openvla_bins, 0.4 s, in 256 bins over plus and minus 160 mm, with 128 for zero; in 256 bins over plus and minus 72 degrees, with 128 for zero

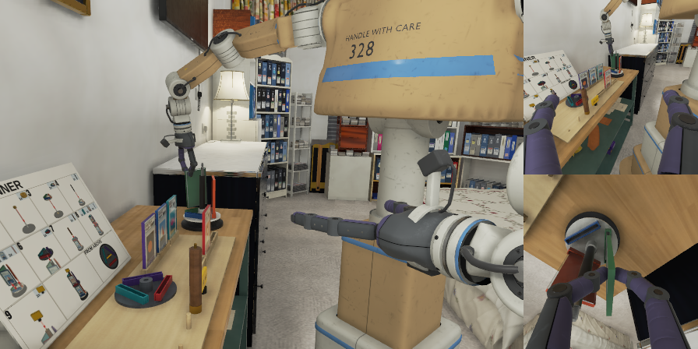R -257 -7 1292, 7 94 33, -67 -20 72, 1, tips 0 -9 145, 0 8 146. L 115 49 476, -42 -11 90, 91 -6 42, 126, tips 0 75 146, 0 -74 147. Base. Camera 1223, 3 -98 -18

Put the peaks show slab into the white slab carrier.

127 130 127 127 129 128 0 128 128 128 128 128 128 128 128 128 128 128 128 255 128 128 128 128 128 128 128 128 128
